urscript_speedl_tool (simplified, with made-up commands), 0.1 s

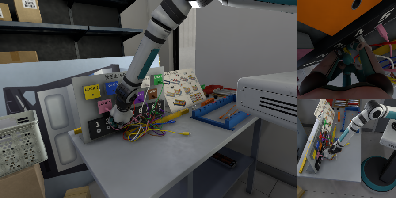R -173 326 726, -32 78 53, 54 61 -58, 25, tips 0 17 121, 15 -5 146, -15 -21 74, 12 -15 97, -16 -4 147. Base. Camera 386, -2 27 96, 100 7 0

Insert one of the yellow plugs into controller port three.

speedl(in_tool([0.000, 0.041, -0.018, 0.05, 0.00, 0.01]), a=5)
rq_move(204)
set_thumb([0.000, -0.003, 0.016])
set_index([0.000, 0.000, 0.000])
set_middle([0.000, 0.000, 0.000])
set_ring([0.000, 0.000, 0.000])
set_little([0.000, 0.000, 0.000])
set_base([0.000, 0.000, 0.00])
